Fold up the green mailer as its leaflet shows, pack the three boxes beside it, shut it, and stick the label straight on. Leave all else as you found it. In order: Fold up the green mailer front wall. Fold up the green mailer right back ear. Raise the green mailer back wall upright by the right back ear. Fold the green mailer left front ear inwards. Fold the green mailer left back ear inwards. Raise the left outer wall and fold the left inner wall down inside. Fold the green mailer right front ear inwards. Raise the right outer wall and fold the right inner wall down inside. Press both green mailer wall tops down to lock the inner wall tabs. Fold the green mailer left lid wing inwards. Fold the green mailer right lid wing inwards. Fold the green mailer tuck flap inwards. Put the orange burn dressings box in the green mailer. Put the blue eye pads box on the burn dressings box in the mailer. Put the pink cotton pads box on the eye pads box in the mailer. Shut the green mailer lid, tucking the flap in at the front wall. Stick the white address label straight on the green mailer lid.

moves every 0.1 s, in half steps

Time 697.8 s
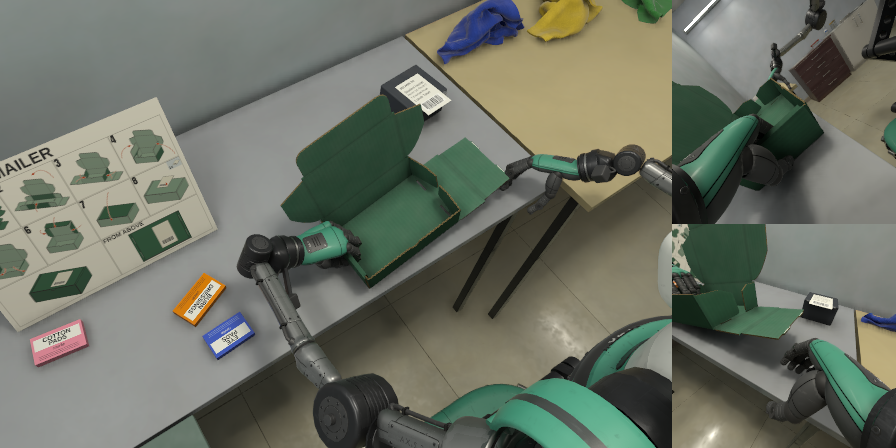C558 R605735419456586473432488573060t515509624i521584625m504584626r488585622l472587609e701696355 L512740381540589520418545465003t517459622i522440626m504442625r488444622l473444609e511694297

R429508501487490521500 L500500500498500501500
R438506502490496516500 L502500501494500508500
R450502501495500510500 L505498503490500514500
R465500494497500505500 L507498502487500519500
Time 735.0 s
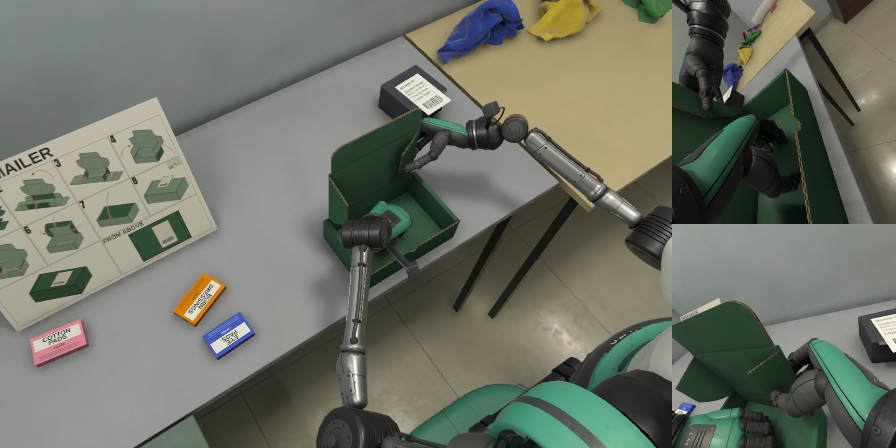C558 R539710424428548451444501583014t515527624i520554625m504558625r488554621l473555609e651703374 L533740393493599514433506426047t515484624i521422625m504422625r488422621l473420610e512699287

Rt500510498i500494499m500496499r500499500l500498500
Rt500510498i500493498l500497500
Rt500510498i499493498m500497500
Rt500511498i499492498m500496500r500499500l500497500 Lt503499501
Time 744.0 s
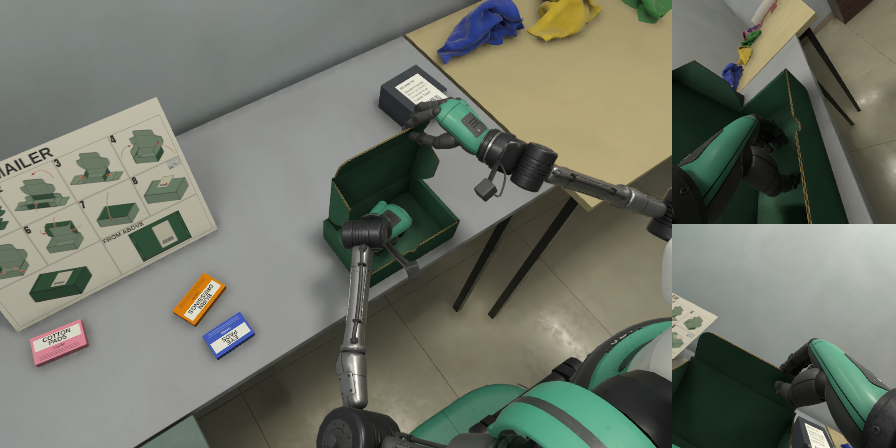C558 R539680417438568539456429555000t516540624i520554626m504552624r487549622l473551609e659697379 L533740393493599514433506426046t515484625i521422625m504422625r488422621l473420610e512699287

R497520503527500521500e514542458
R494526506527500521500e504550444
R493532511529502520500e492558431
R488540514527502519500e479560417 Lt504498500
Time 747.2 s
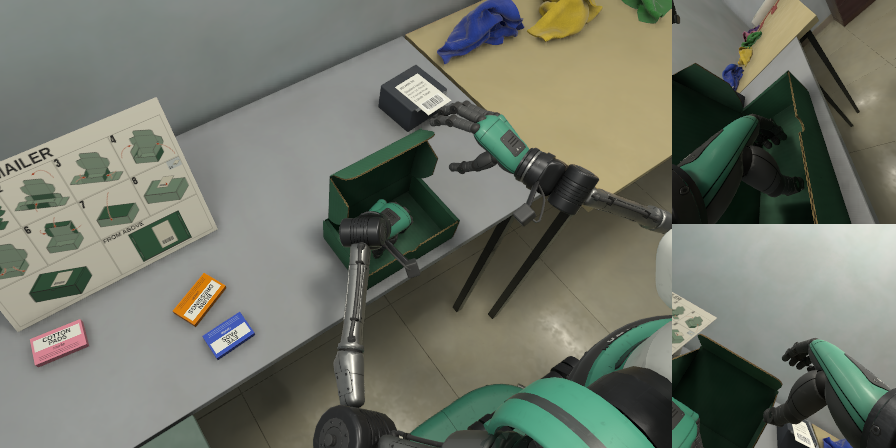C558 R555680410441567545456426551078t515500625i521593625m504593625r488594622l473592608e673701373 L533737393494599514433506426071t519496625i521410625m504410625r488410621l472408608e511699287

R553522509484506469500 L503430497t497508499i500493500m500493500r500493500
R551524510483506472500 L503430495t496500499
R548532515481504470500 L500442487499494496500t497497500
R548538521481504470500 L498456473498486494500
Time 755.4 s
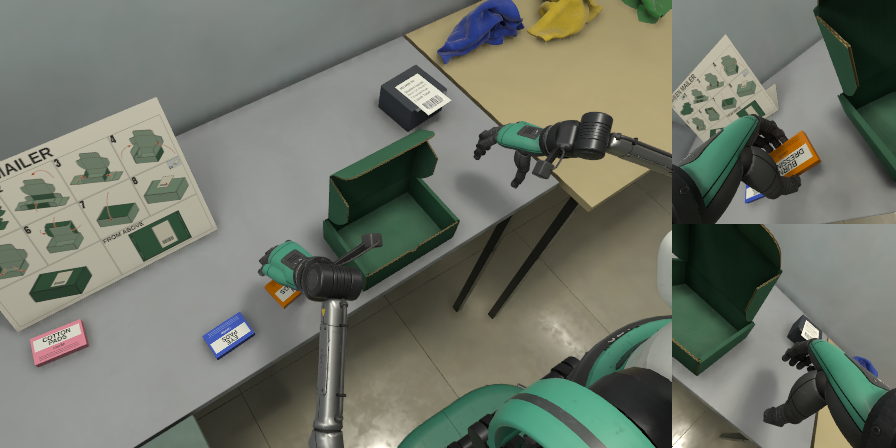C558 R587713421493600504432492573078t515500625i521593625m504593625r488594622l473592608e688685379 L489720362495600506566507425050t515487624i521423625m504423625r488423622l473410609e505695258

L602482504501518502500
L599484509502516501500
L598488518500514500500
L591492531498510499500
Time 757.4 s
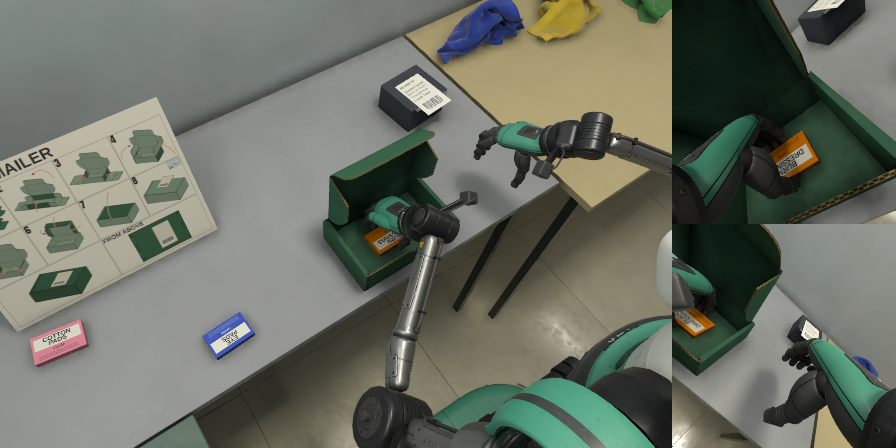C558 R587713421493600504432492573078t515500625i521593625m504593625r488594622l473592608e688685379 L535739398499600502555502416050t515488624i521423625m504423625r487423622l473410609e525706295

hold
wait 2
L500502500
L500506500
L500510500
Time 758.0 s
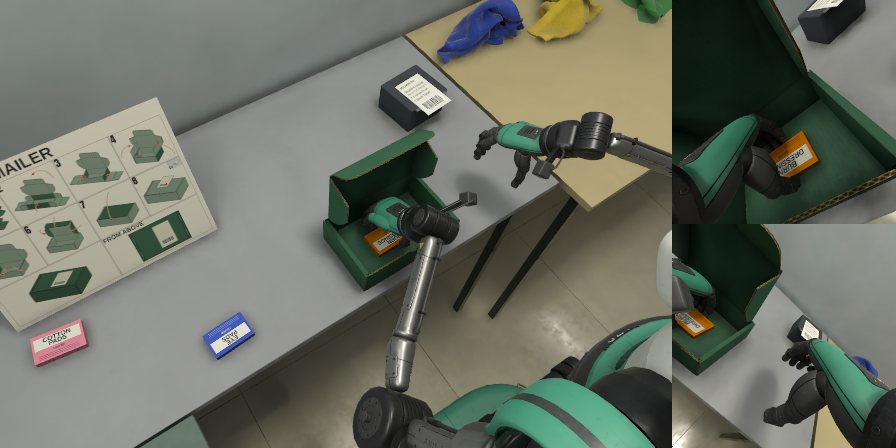C558 R587713421493600504432492573078t515500625i521593625m504593625r488594622l473592608e688685379 L535740398499600502555502416050t515488624i521423625m504423625r487423622l473410609e525707295

L500510500
L500510500
L500500500
hold
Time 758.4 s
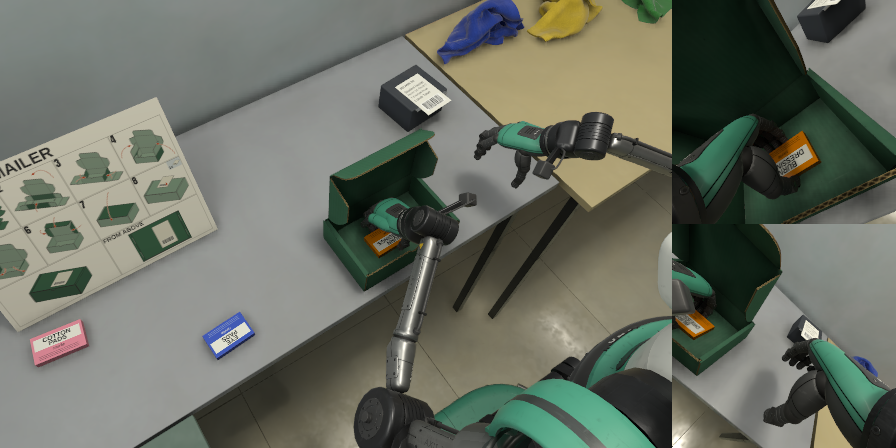C558 R587713421493600505432492573078t515500625i521593625m504593625r488594622l473592608e688685379 L535740398499600502555502416050t515488624i521423625m504423625r487423622l473410609e526707295

L500500500
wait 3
L500498500t500492500i500504500m500503500
Lt500498500i500501500m500501500r500501500
L500496500t500501500i500499500m500499500r500499500l500499500
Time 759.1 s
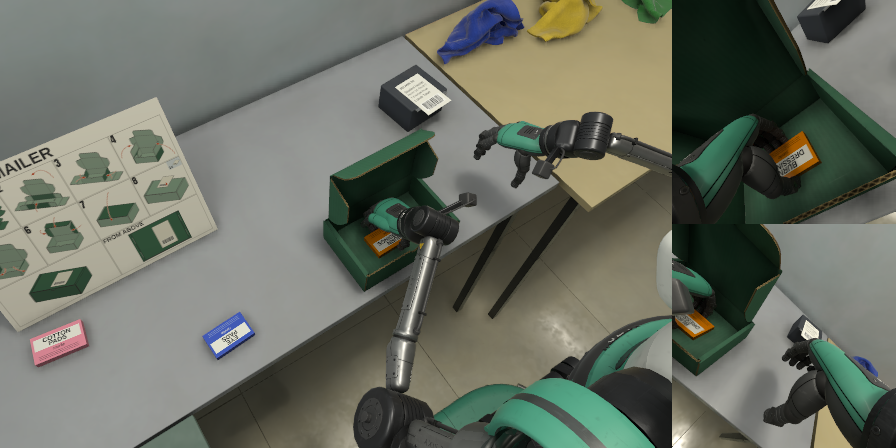C558 R587713422493600504432492573078t515500625i521593625m504593625r488594622l473592608e688685379 L535740398499600502555502416051t515489625i521423625m504423626r487423622l473410609e525707295

Lt500501500i500498500m500498500r500498500l500498499
Lt500501500i500498500m500498500r500497500
Lt500502500i500497500m500497500r500497500l500496499
Lt500505500i500494500m500493500r500492500l499493498
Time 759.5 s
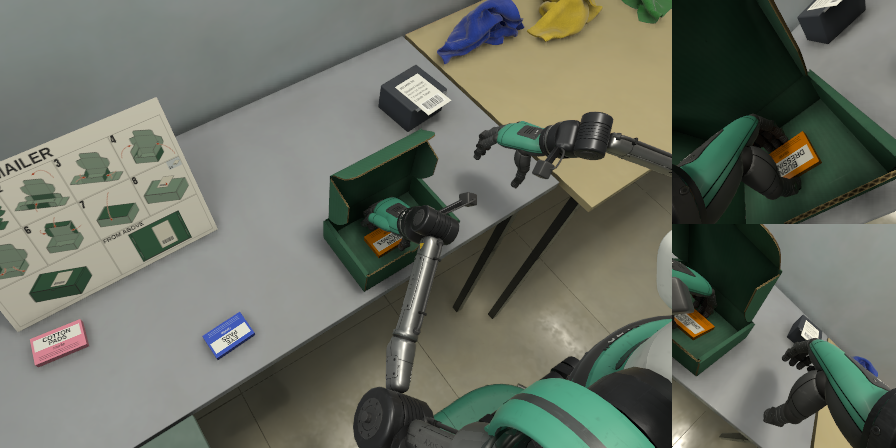C558 R587713421493600505432492573078t515500625i521593625m504593625r488594622l473592608e688685379 L535740398499600502555502416057t515491625i521419625m504419626r487419622l473408608e525707295

Lt500503500i500494500l499495498
Lt500501500r500496500l500499500
L500494500t500501500i500496500m500497500r500497500l500499500
L500466500t500507500i500492500m500492500r500492500l500494497
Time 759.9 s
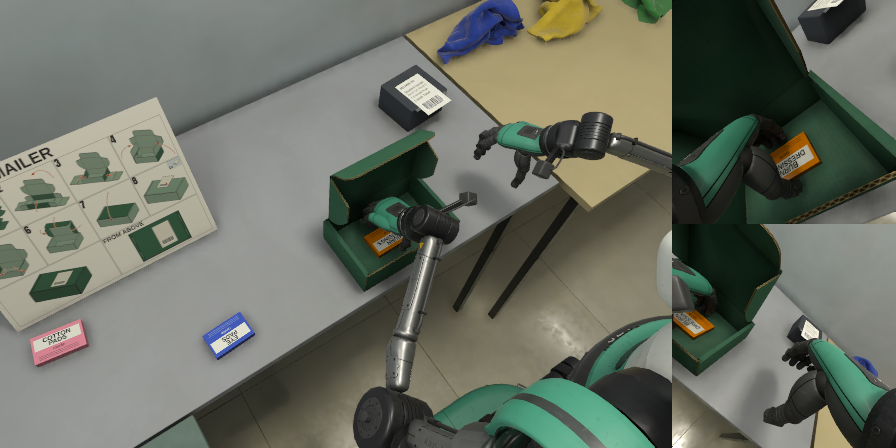C558 R587713421493600504432492573078t515500625i521593625m504593625r488594622l473592608e688685379 L535739398499600502555502417066t515494625i521413626m504413626r487412622l472405607e525707295

L500436500t500508500i500491500m500491500r500491500
L501422498l500496498
L501424491l499499499
L507438467501500502500l499500500
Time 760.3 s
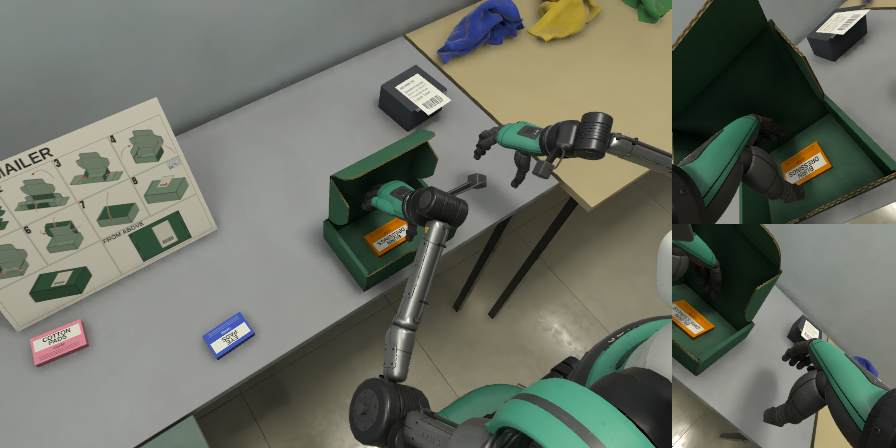C558 R587713422493600504432492573078t515500625i521593625m504593625r488594622l473592608e688685379 L535723396499600503555503417081t514501625i521405626m504405626r487404622l473404607e524704298

L509454441503500503500l499500500
L503470420505500503500
L490478413503500503500e468504428
L463488419
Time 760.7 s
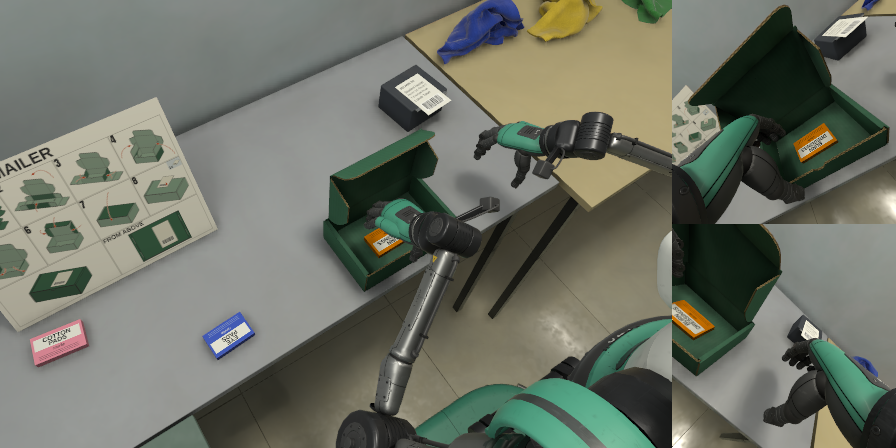C558 R587713421493600504432492573078t515500625i521593625m504593625r488594622l473592608e688685379 L534716380496600506555507417082t514502624i521405626m504405626r487404622l473406607e519706287

L437494429500500500500
L422498436
L417500440
L414504445
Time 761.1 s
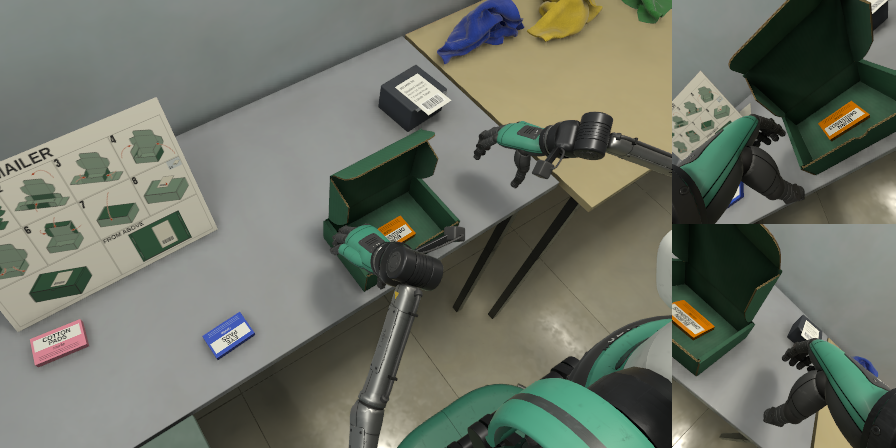C558 R587713421493600504432492573078t515500625i521593625m504593625r488594622l473592608e688685379 L516716366497600506555507417082t514502624i521405626m504405626r487404622l473406607e511702268

L413506449
L409510455498498501500
L406514460498498499500
L405516464498496499500
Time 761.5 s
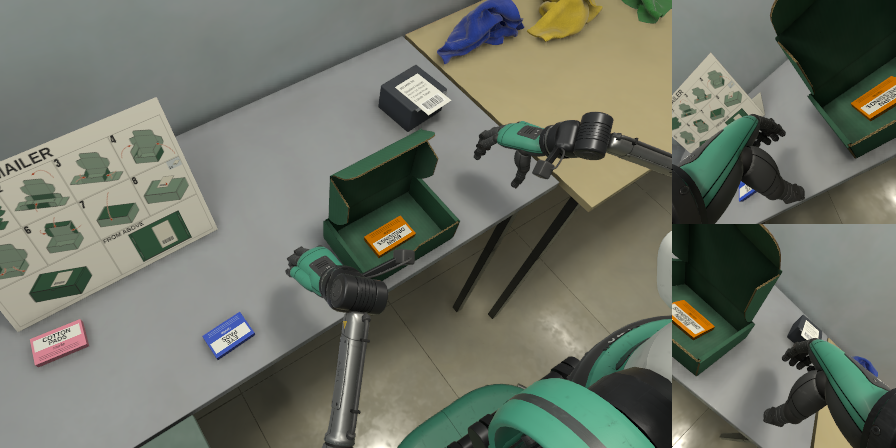C558 R587713421493600504432492573078t515500625i521593625m504593625r488594622l473592608e688685379 L496719357497600505556506417082t514502624i521405626m504405626r487404622l473406607e506695253

L403518465
L405518464498496499500
L405518464e487468471
L403518465498498501500
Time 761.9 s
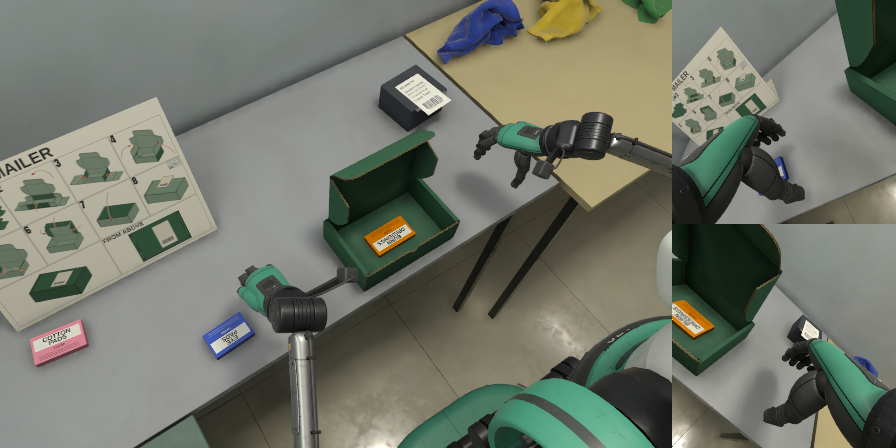C558 R587713421493600504432492573078t515500625i521593625m504593625r488594622l473592608e688685379 L475723349498600503558504418082t514502624i521405626m504405626r487404622l473406607e503688245

L404516467498496501500
L406516466498496499500
L412516466
L445510479500498500500
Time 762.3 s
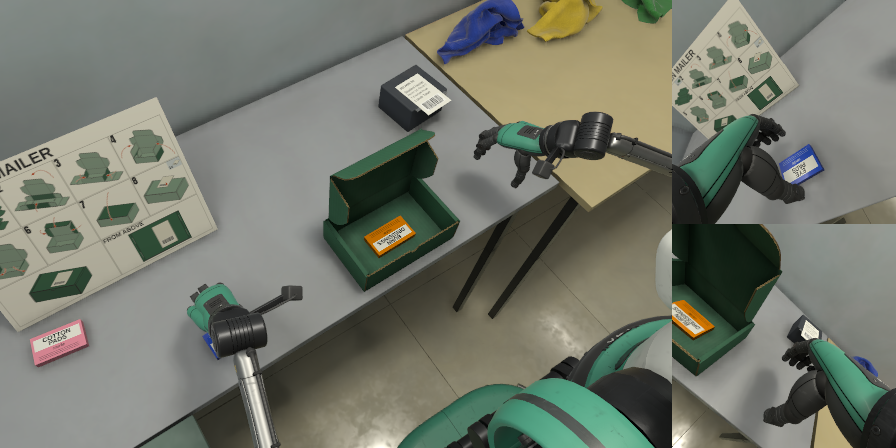C558 R587713421493600505432492573078t515500625i521593625m504593625r488594622l473592608e688685379 L457727343499600502559502419082t514502624i521405626m504405626r487404622l473406607e501684243

L481502493
hold
hold
hold
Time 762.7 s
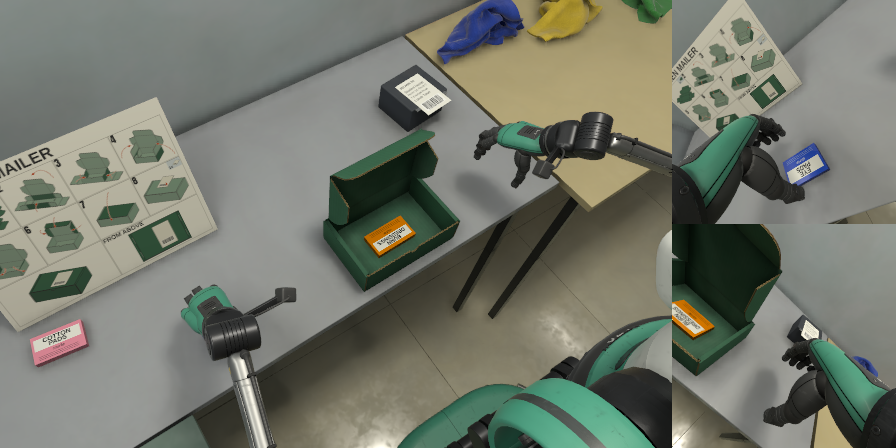C558 R587713421493600505432492573078t515500625i521593625m504593625r488594622l473592608e688685379 L455727342499600502560502420082t514502624i521405626m504405626r487404622l473406607e501684243

hold
L502500499
hold
L502500499
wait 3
L502528501t501496500i500504500m500504500r500504500l500502501
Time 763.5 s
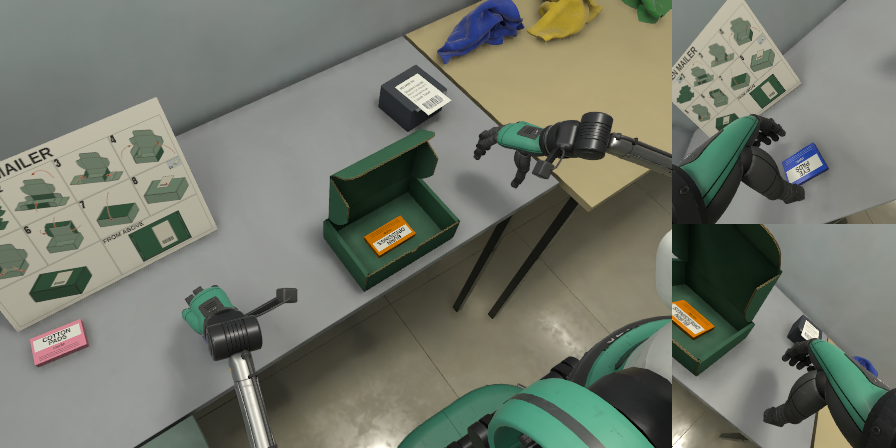C558 R587713421493600505432492573078t515500625i521593625m504593625r488594622l473592608e688685379 L455727342499600502560502420082t514502624i521405626m504405626r487404622l473406607e501684243

L507554502
L507554502t500496500i500504500m500504500r500504500
L502540501t500493500i500503500
L500534500t500499500i500501500
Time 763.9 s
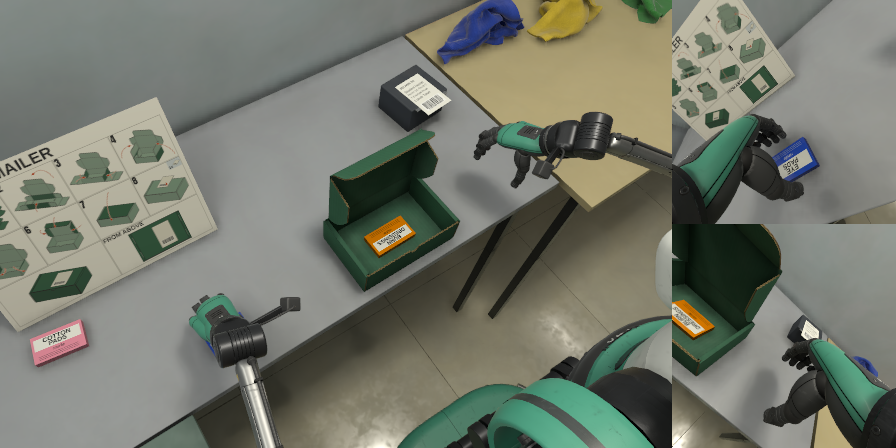C558 R587713421493600504432492573078t515500625i521593625m504593625r488594622l473592608e688685379 L456737342499600502560502420071t515496625i521410626m504409626r487409622l473408608e503688244

L500532500
L500518500
hold
L502500499
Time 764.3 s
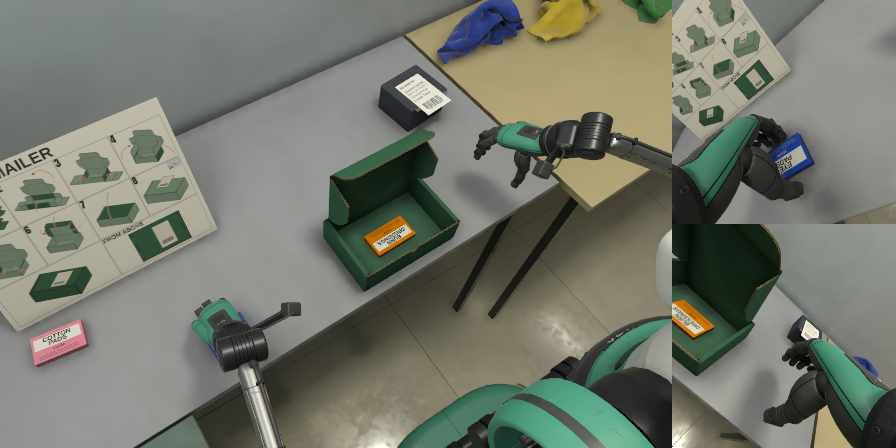C558 R587713421493600505432492573078t515500625i521593625m504593625r488594622l473592608e688685379 L456742343499600502560502420071t515496625i521410626m504410626r487409622l473408608e504689244

hold
Lt500498500i500502500m500502500r500502500l500503501
Lt500496500i500504500m500505500r500504500l500505501
Li500504500r500504500l500505501
Lt500496500i500504500m500505500r500504500l500505500
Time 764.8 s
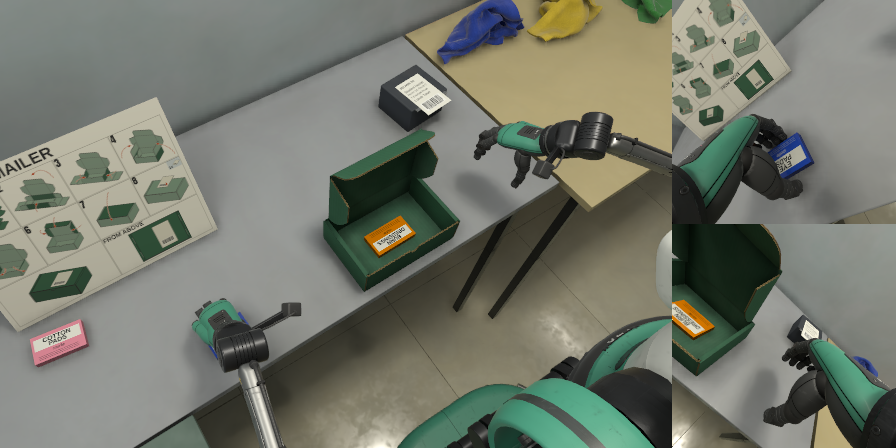C558 R587713421493600505432492573078t515500625i521593625m504593625r488594622l473592608e688685379 L456742342499600502560502420065t515494624i521414626m504414626r487413622l473414609e504689244

Lt500496500i500504500m500505500r500505500l500504500
Lt500496500i500505500m500505500r500505500l500504500
Lt500496500i500505500m500506500r500505500l500504500
Lt500495500i500505500m500506499r500505500l500504500
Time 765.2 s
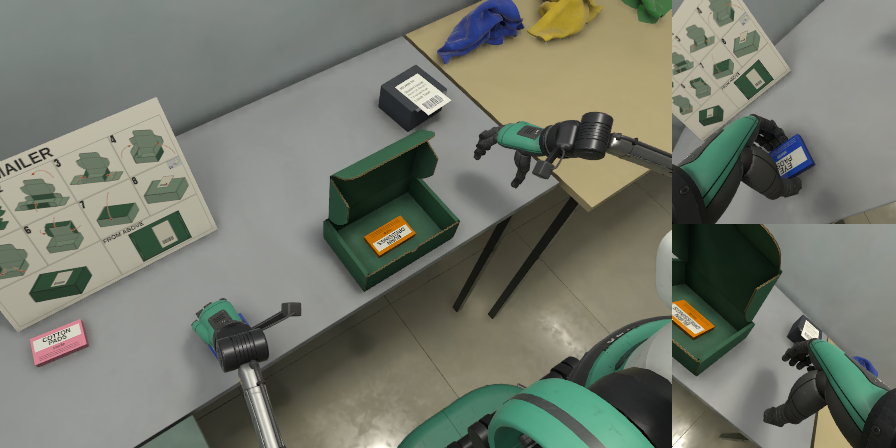C558 R587713421493600505432492573078t515500625i521593625m504593625r488594622l473592608e688685379 L456742342499600502560502420054t515490624i521420626m504421626r488419622l473419609e504689244

Li500505500m500506499r500505500l500504500
Lt500495500i500505500m500506500r500505500l500504500
Lt500501500i500505500m501500500r500505500l500504500
Lt500496500i500501500m500500499r500505500l500504500
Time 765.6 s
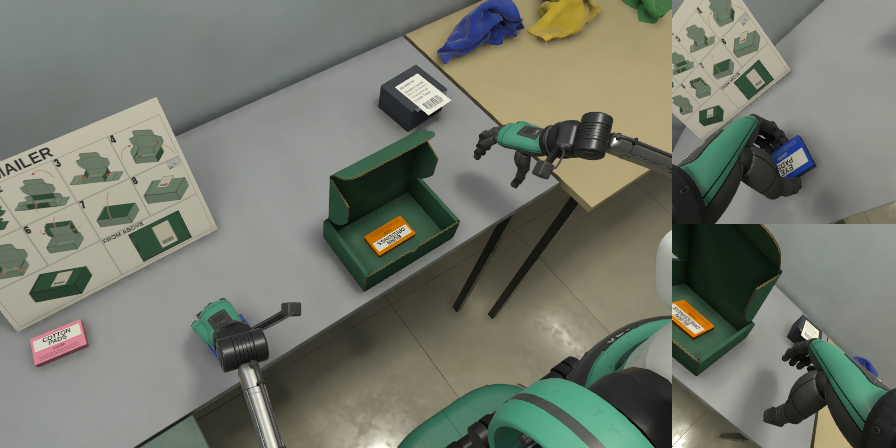C558 R587713421493600505432492573078t515500625i521593625m504593625r488594622l473592608e688685379 L456742343499600502560502420051t515490624i521424626m504424626r488425622l473425609e504689244

Lt500490499i500502499m500501499
Lt501485499i500504499m500503499r500502499
hold
Li500507500m500504500l500502500
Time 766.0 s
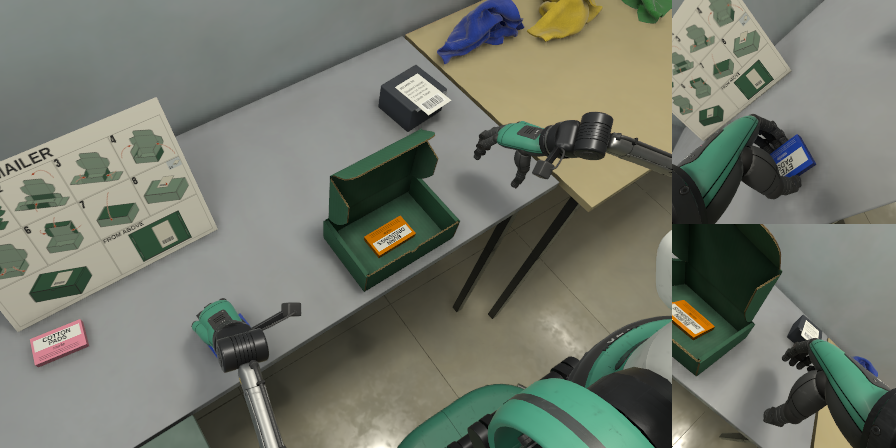C558 R587713421493600505432492573078t515500625i521593625m504593625r488594622l473592608e688685379 L456742342499600502560502420049t516488624i521424625m504424625r487425622l473426609e504689244

Lt500487499r500502500
Li500507499l500501500
Lm500504499
L500496500
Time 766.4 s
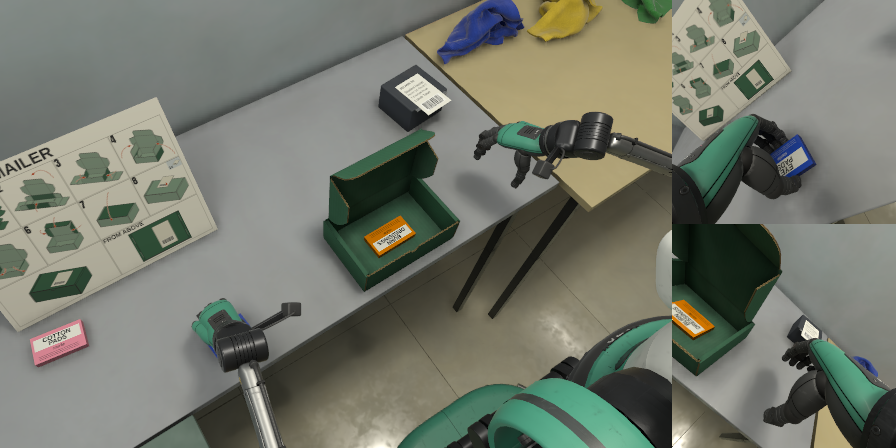C558 R587713421493600505432492573078t515500625i521593625m504593625r488594622l473592608e688685379 L456742342499600502560502420049t516488625i521424626m504425625r487425622l473428609e504689244

L500470500
L502442501
L516436505
L538444514500502500500
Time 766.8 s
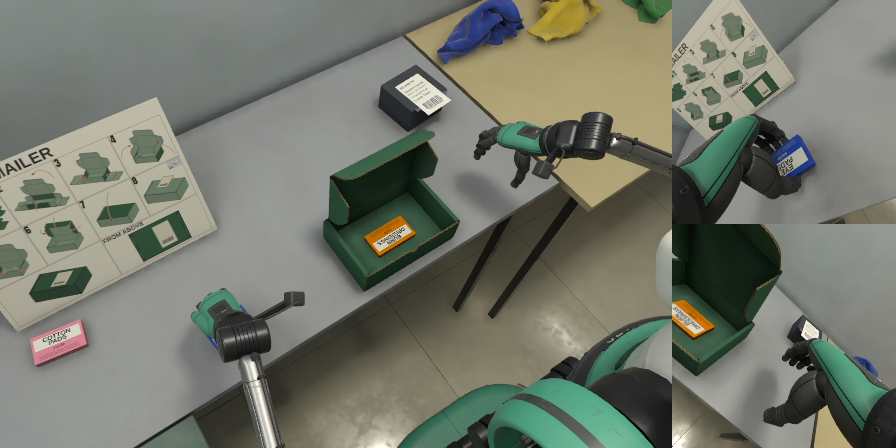C558 R587713421493600505432492573078t515500625i521593625m504593625r488594622l473592608e688685379 L459731343499600502560502420049t516488625i521424625m504425625r487425622l473428609e503686243

L564458524501502502500t499487498i500506499
L587470532502504501500
L598478535502504501500
L598478535502502501500
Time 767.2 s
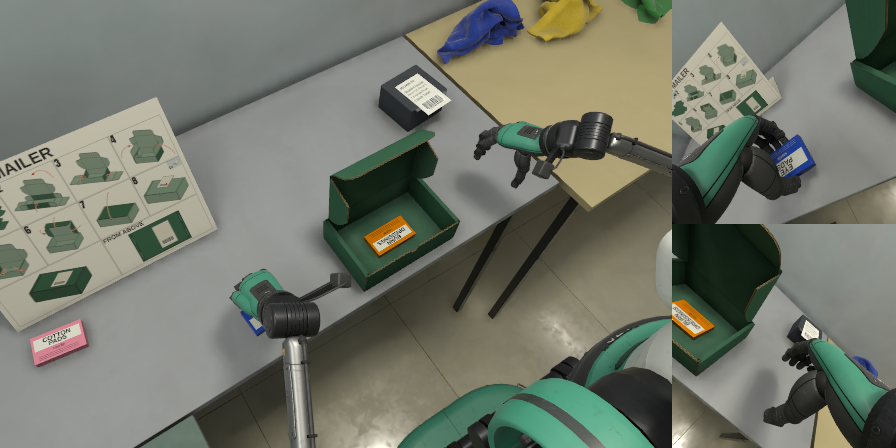C558 R587713421493600505432492573078t515500625i521593625m504593625r488594622l473592608e688685379 L477724350497600503558505418049t515488624i521424625m504425625r487425622l473428609e503688244

L598476535502502501500
L597476535502504501500
L597478537502504501500
L597478537502504501500
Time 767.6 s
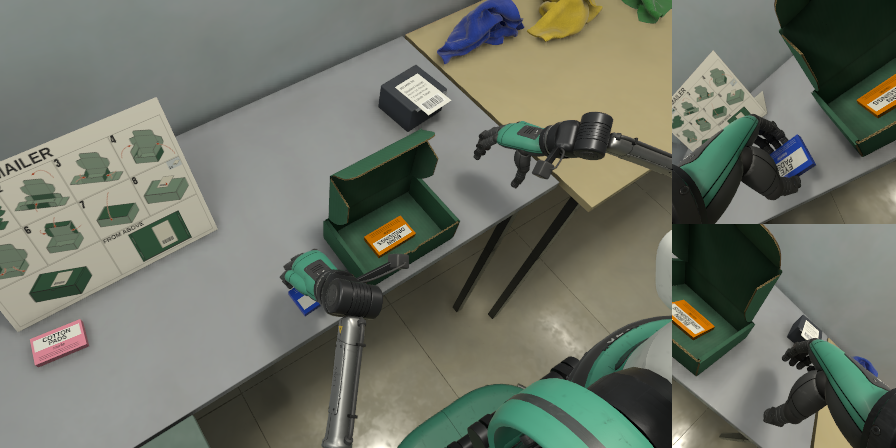C558 R587713421493600505432492573078t515500625i521593625m504593625r488594622l473592608e688685379 L496720357496600506556507418049t515488624i521424625m504425625r487425622l473428609e506694251

L594482542
L592486547
L588492555499502498500
L584498562497502497500
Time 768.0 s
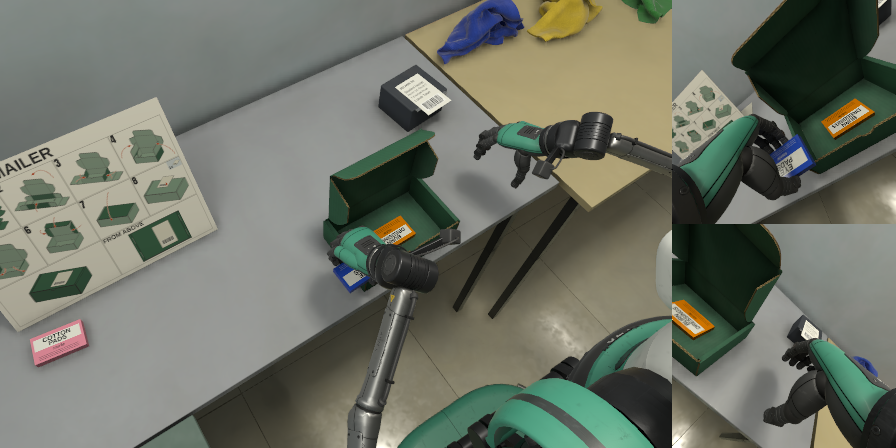C558 R587713421493600505432492573078t515500625i521593625m504593625r488594622l473592608e688685379 L519716369496600506555507417049t515488624i521424625m504425625r487425622l473428609e510702267

L583504567494500495500
L578506570494500495500
L559510576
L538514583498502499500
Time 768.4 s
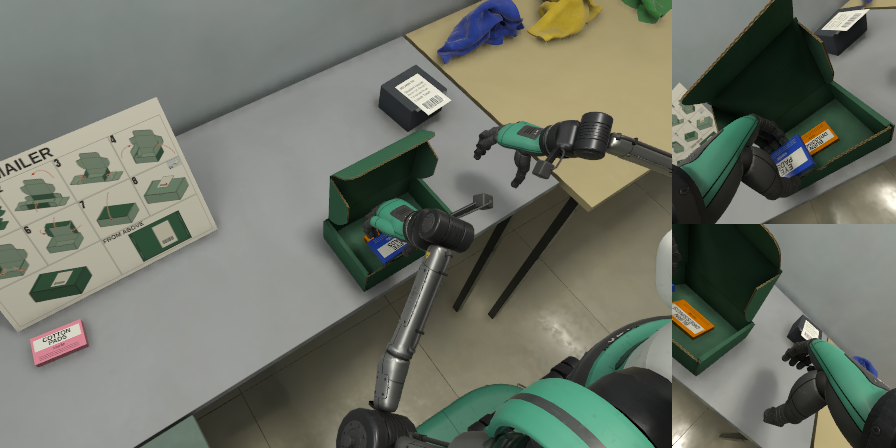C558 R587713422493600505432492573078t515500625i521593625m504593625r488594622l473592608e688685379 L534718384498600502555503416049t515488624i521424625m504425625r487425622l473428609e519706288

L515520583e522486566
L501530577
L494544548
L493556519
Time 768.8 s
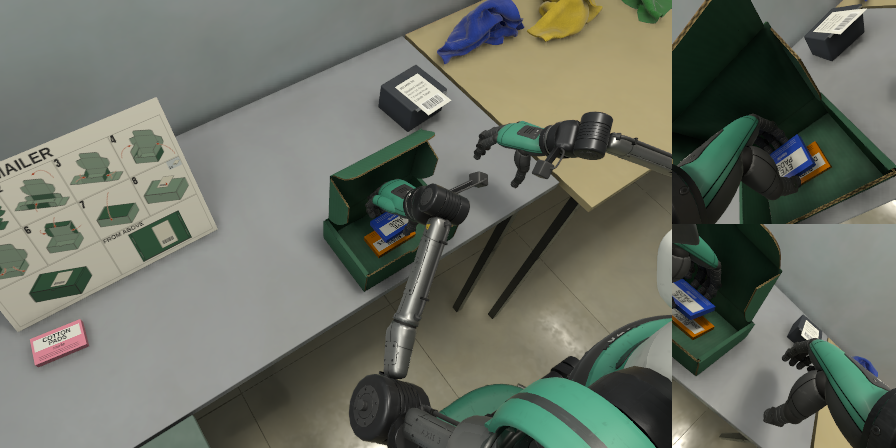C558 R587713422493600504432492573078t515500625i521593625m504593625r488594622l473592608e688685379 L535726398498600501554502416049t515488624i521424625m504425625r487425622l473428609e524704299

L495562504
L498560499
L499536498502498499500
L499512498
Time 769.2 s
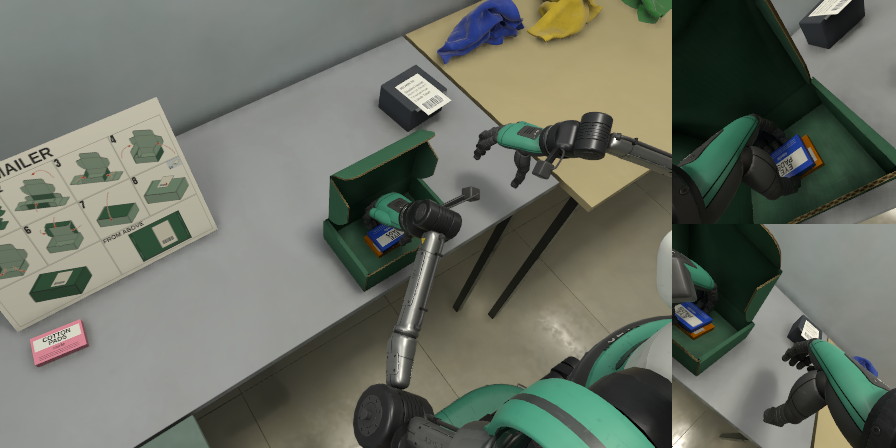C558 R587713421493600504432492573078t515500625i521593625m504593625r488594622l473592608e688685379 L535736398499600502555502416049t515488624i521424625m504425625r487425622l473428609e525706296

hold
Lt498487499m500504499r501502499
hold
hold
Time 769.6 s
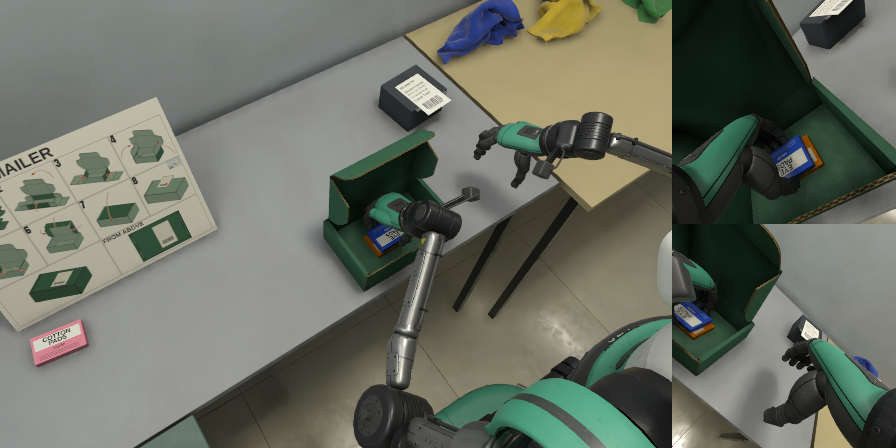C558 R587713421493600505432492573078t515500625i521593625m504593625r488594622l473592608e688685379 L535736398499600502555502416049t514488624i521425625m504425625r488425622l473428609e525706296

hold
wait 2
L500500500t501487499r500501500
L500504500
L500510500
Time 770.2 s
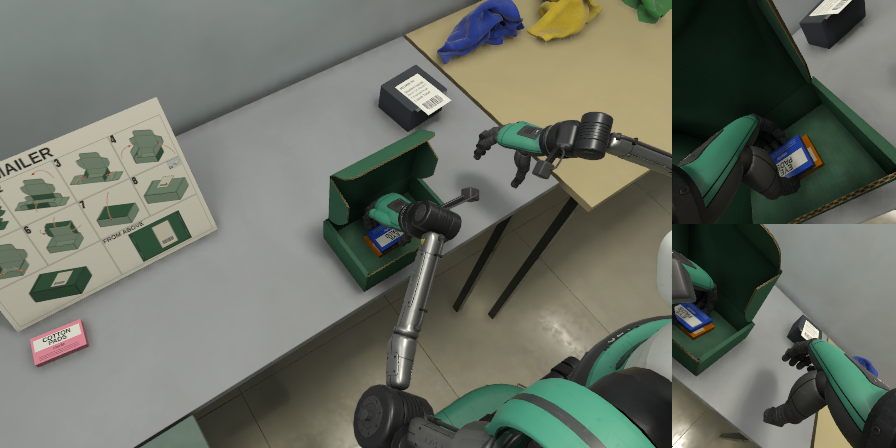C558 R587713421493600505432492573078t515500625i521593625m504593625r488594622l473592608e688685379 L535737398499600502555502416049t514488624i521425625m504425625r488425622l473428609e526706296

L500512500
L500510500
L500498500
L499498498
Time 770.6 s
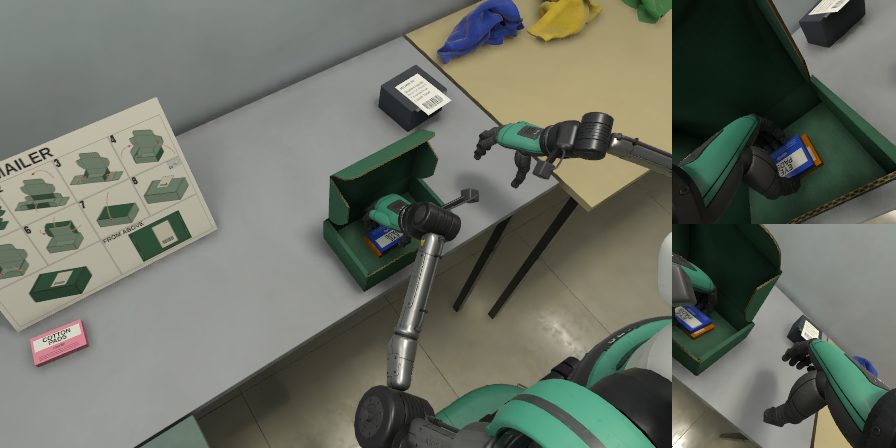C558 R587712421493600505432492573078t515500625i521593625m504593625r488594622l473592608e688685379 L535737398499600502555502416049t514488624i521425625m504425625r488425622l473428609e526706295

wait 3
L500500500
Lt501491499i500504499m500503499
L500498500t500497500i500501500m500501500r500501500
Lt500501500i500499500m500499500r500499500l500499500
L500498500t500501500i500499500m500499500r500498500l500498500
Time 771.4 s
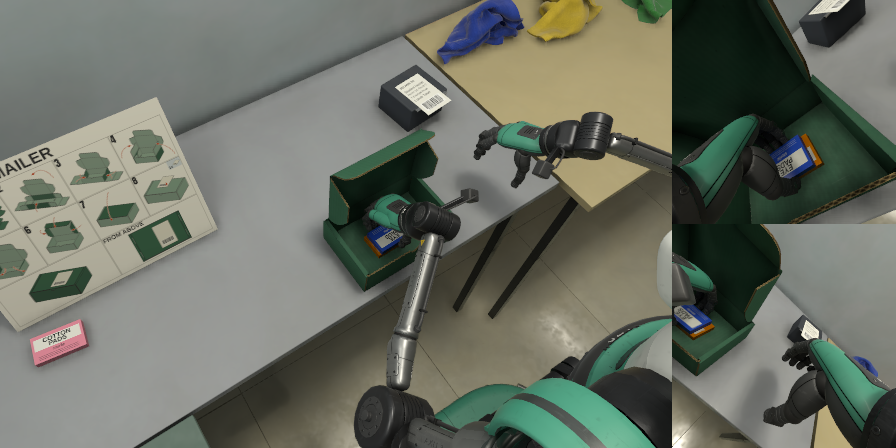C558 R587713421493600504432492573078t515500625i521593625m504593625r488594622l473592608e688685379 L535737398499600502555502416052t514490624i521423625m504424625r488424622l473428609e526707295

L500496500t500502500i500498500m500498500r500497500l500497500
Lt500502500i500498500m500497500r500497500l500497500
Lt500504500i500494500m500493500r500493500l500493500
Lt500501500i500494500l500491500
